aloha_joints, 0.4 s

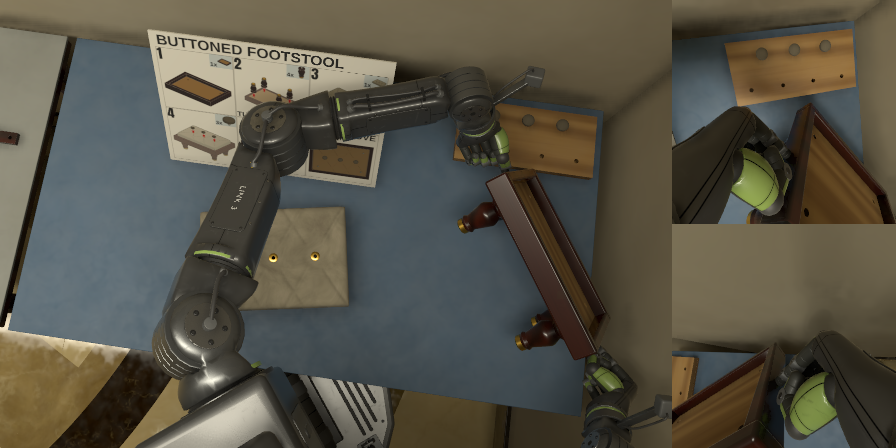R joints 26 13 -16 101 28 -83 94, 562 -96 161, 22 81 -54, 61 -55 -57, 0, tips 21 44 80, 16 56 127, 7 44 75, -10 40 66, -22 39 60. L joints 61 45 -57 72 83 -75 99, 592 232 176, 4 -84 -53, -31 -52 80, 0, tips 22 -44 80, 15 -62 128, 6 -44 74, -10 -40 66, -22 -39 60. Torso joints 453. Base. Camera 193 134 1236, 9 15 -98, 87 -50 0
[1.067, 0.778, -0.989, 1.262, 1.443, -1.310, 1.723, 0.00, 0.022, -0.044, 0.080, 0.015, -0.062, 0.128, 0.006, -0.044, 0.074, -0.010, -0.040, 0.066, -0.022, -0.039, 0.060, 0.457, 0.231, -0.274, 1.756, 0.490, -1.441, 1.637, 0.00, 0.021, 0.044, 0.080, 0.016, 0.056, 0.127, 0.007, 0.044, 0.075, -0.010, 0.040, 0.066, -0.022, 0.039, 0.060, 0.453, 0.000, 0.000, 0.000]

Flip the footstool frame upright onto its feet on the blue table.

[1.061, 0.756, -0.983, 1.279, 1.472, -1.300, 1.726, 0.00, 0.021, -0.044, 0.081, 0.023, -0.023, 0.111, 0.006, -0.044, 0.075, -0.010, -0.039, 0.067, -0.022, -0.039, 0.060, 0.462, 0.208, -0.292, 1.755, 0.506, -1.422, 1.634, 0.00, 0.021, 0.044, 0.080, 0.022, 0.025, 0.112, 0.007, 0.044, 0.075, -0.010, 0.040, 0.066, -0.022, 0.039, 0.060, 0.453, 0.000, 0.000, 0.000]
